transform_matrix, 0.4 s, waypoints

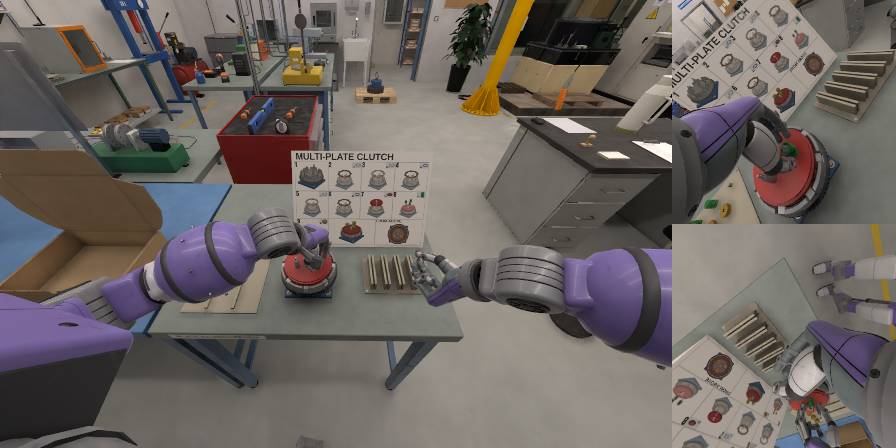R 410 -91 1021, 75 57 -33, -36 -6 -93, 14, tips 14 23 124, 24 50 125, 7 52 125, -10 43 56. L 405 147 968, 0 0 -100, -98 20 0, 32, tips 15 -23 124, 24 -70 125, 6 -71 126, -10 -40 63. Base. Head 14 45. Camera 83 19 1437, 69 17 -70, 24 -97 0
right matrix: 0.553 -0.360 0.752 0.410 -0.817 -0.057 0.574 -0.091 -0.164 -0.931 -0.326 1.021; gripper: 0.014; thumb: 0.014 0.023 0.124; index: 0.024 0.050 0.125; middle: 0.007 0.052 0.125; ring: -0.010 0.043 0.056
left matrix: -0.201 -0.980 0.000 0.405 -0.980 0.201 0.003 0.147 -0.003 0.001 -1.000 0.968; gripper: 0.032; thumb: 0.015 -0.023 0.124; index: 0.024 -0.070 0.125; middle: 0.006 -0.071 0.126; ring: -0.010 -0.040 0.063
base: 0.000 0.000 0.000
head: 0.240 0.779

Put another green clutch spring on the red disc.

right thumb: 0.013 0.023 0.124; index: 0.024 0.050 0.126
left matrix: -0.201 -0.980 0.000 0.405 -0.980 0.201 0.003 0.147 -0.003 0.001 -1.000 0.972; gripper: 0.033; ring: -0.010 -0.041 0.066
